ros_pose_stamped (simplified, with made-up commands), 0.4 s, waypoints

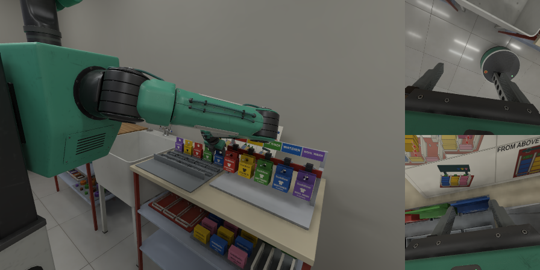R 681 -324 84, 56 -14 -82, -24 -97 -1, 70. L 401 502 375, 0 0 -100, 0 -100 0, 110. Base. Camera -276 -592 481, 89 35 -28, 38 -92 6
right_pose: {position: {x: 0.6807, y: -0.3237, z: 0.0837}, orientation: {x: 0.946, y: -0.118, z: 0.299, w: 0.034}}
right_gripper: {position: 0.0696}
left_pose: {position: {x: 0.4008, y: 0.5021, z: 0.3752}, orientation: {x: 1.000, y: 0.000, z: -0.001, w: 0.002}}
left_gripper: {position: 0.1100}
base: {forward: 0.0000, left: 0.0000, turn_left: 0.000}

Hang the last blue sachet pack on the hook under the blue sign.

right_pose: {position: {x: 0.6881, y: -0.3261, z: 0.0731}, orientation: {x: 0.946, y: -0.118, z: 0.299, w: 0.034}}
left_pose: {position: {x: 0.4007, y: 0.5020, z: 0.3752}, orientation: {x: 1.000, y: 0.000, z: -0.001, w: 0.002}}
base: {forward: -0.0001, left: 0.0000, turn_left: 0.000}
